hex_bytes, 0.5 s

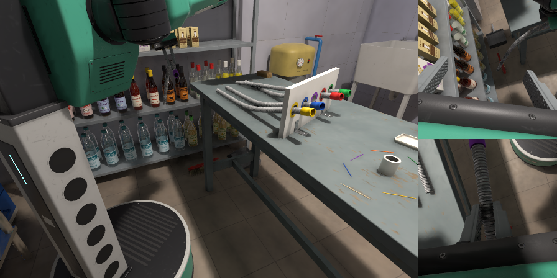R -187 193 1101, 26 91 -32, -96 19 -22, 18. L -462 -73 1251, 66 68 32, 3 40 -91, 110. Camera 1148, -2 50 87, 100 3 0

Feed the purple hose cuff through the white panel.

86326B60B8EB7A670BFFF802800801800800800000
